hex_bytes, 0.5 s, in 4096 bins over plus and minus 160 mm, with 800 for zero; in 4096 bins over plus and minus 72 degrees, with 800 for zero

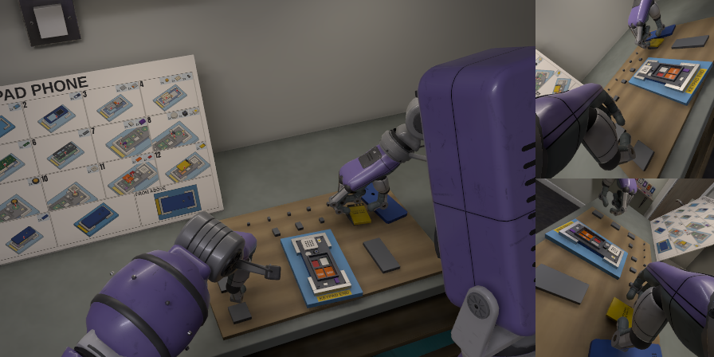R 174 740 806, 0 100 0, -98 0 -17, 19, tips 17 23 106, 17 71 107, 6 44 74, -10 40 66. L -39 717 607, 0 100 0, -16 0 -99, 6, tips 17 -32 107, 18 -62 108, 6 -44 74, -10 -40 66. Base. Camera 761, 0 63 78, 100 0 0

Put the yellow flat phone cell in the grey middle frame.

7F17EB869800800800CB5800800800800800800800800800800800800800800800800800800EFB800800800800800800800800800800800800800800800
